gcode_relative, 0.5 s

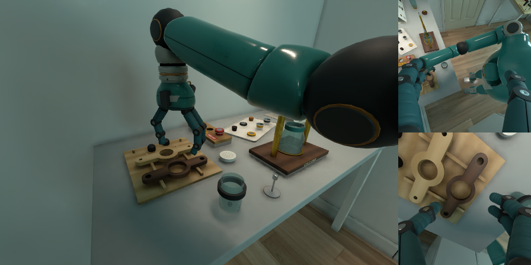R 558 -16 866, 1 -1 -100, -53 -85 0, 78, tips 0 -48 145, 12 47 147, -12 47 147. L 380 85 1381, -16 -67 -72, -98 5 17, 126, tips 0 75 145, 12 -74 147, -12 -74 147. Base. Head -9 24. Camera 199 -14 1052, 90 -14 -41, -15 -99 0

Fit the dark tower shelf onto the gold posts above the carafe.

T1 G91 G1 X0.2 Y3.6 Z-4.5 A-0.1 B1.1 C-1.1 S78.9
